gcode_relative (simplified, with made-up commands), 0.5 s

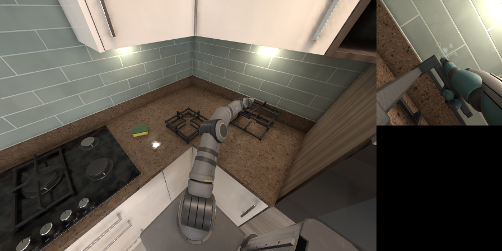R 210 -703 118, -16 -48 -86, 9 -88 47, 0, tips 51 85 63, 18 42 67, 4 40 66. Base. Head -45 43. Camera -1 97 619, 52 -51 -68, -70 -71 0

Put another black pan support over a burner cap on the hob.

G91 G1 X-0.4 Y0.4 Z19.2
M100 (middle) 0.0 -1.3 -0.3
